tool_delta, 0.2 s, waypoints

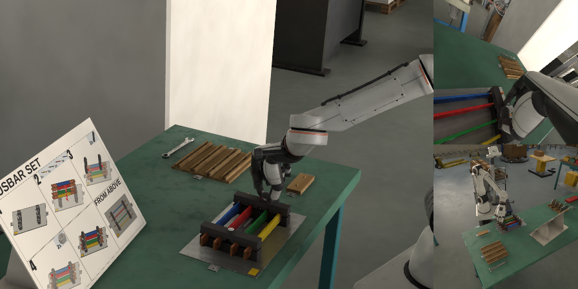R 156 851 1576, -3 100 6, -36 -7 93, 0, tips 24 52 154, 26 80 157, 9 61 97, -14 57 87, -30 57 78. Base. Camera 1772, 2 41 91, 100 -4 0

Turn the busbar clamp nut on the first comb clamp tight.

R501497501501497542500t501504498i501496498m500501497r500501497l500501499 B500500500
